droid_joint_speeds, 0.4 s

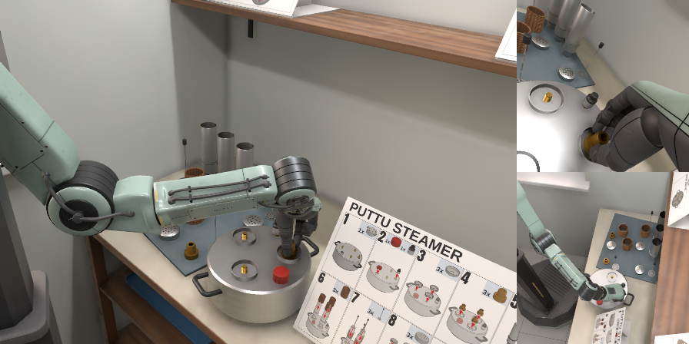R joints 105 25 74 33 -83 -64, 47 -592 135, 0 1 -100, 77 -64 0, 17, tips 19 38 149, 31 74 150, 8 75 150, -13 48 79. Torso joints 827. Base. Camera -641 -213 752, 80 -35 -49, -38 -92 3

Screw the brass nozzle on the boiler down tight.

[-0.16, -0.34, 0.44, -0.56, 0.53, 1.31, 0.99, 0.004, 0.039, -0.012, -0.002, -0.011, -0.006, 0.000, -0.007, -0.006, 0.000, 0.000, -0.010, 0.000, 0.000, 0.000, 0.000]
